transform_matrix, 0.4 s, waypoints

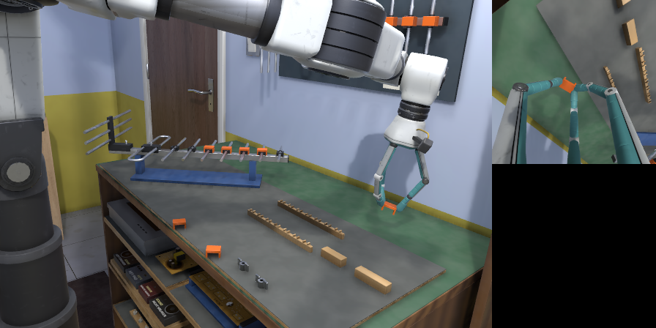R 692 -281 87, -5 15 -99, -47 87 15, 18, tips 0 -33 201, 4 4 199, -6 4 199. Base. Camera -79 -752 453, 58 75 -32, 79 -61 2
matrix: -0.884 -0.466 -0.051 0.692 -0.468 0.872 0.146 -0.281 -0.023 0.153 -0.988 0.087; gripper: 0.018; thumb: 0.000 -0.033 0.201; index: 0.004 0.004 0.199; middle: -0.006 0.004 0.199
base: 0.000 0.000 0.000

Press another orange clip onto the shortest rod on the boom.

matrix: -0.695 -0.719 -0.003 0.722 -0.719 0.695 -0.002 -0.261 0.003 0.001 -1.000 0.162; gripper: 0.016; thumb: 0.000 -0.007 0.195; index: -0.009 -0.016 0.189; middle: 0.008 -0.017 0.189
